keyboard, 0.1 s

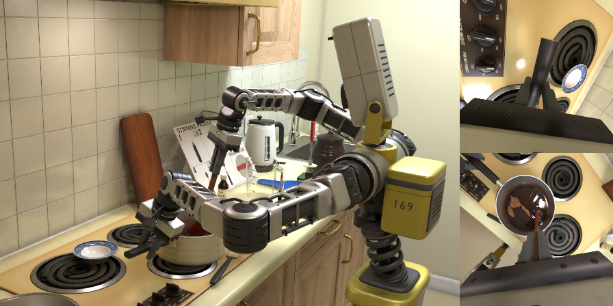R -26 427 1471, -25 97 0, -45 -11 88, 9. L -187 581 1247, -37 91 19, -78 -42 47, 23. Base. Camera 673, 1 25 97, 100 -4 0

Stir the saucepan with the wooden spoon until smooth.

R> a13 f1 s10 k1 j1 x9 L> x6
